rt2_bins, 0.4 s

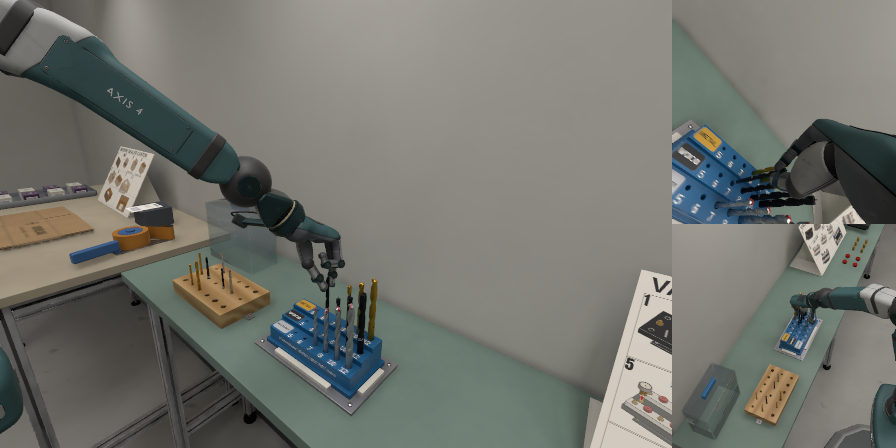R 486 -376 164, -4 -27 -96, 91 -40 7, 0, tips 15 37 124, 17 55 125, 6 44 66. Base. Camera 15 -613 460, 85 40 -33, 44 -90 2

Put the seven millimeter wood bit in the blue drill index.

0 127 131 120 128 128 128 255 128 128 128 128 128 128 128 128 128 128 128 128
